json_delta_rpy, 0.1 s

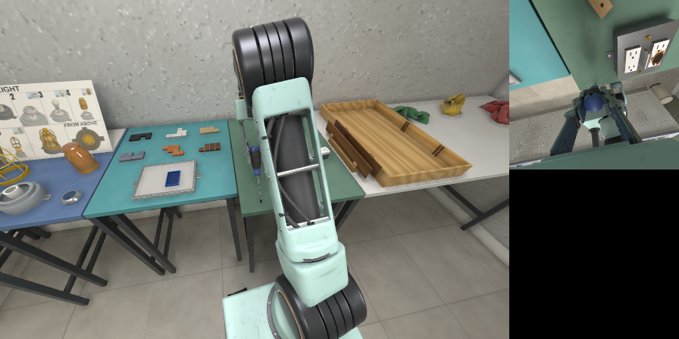R 447 -9 137, -50 3 -86, -6 -100 0, 31. Base. Camera -3 114 549, 68 -18 -71, -26 -97 0

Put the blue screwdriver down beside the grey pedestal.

{"arm": {"position": {"x": 10.7, "y": -0.6, "z": -9.5}, "grip": 0.16}}
